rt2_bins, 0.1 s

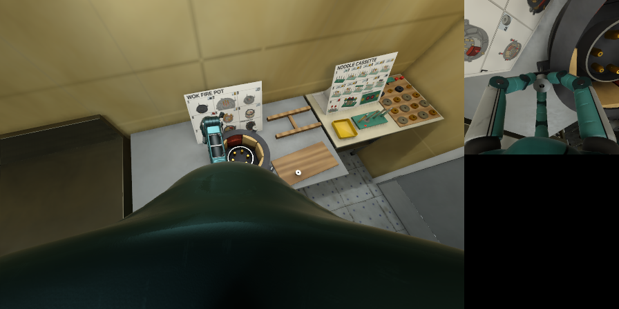R 534 99 131, 0 0 -100, -94 -35 0, 22, tips 0 -19 151, 17 10 151, -16 9 151. Base. Camera 90 0 911, 41 -1 -91, -2 -100 0

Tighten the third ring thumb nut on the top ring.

0 128 128 128 128 128 128 243 128 129 127 126 128 127 129 127 126 128 128 128
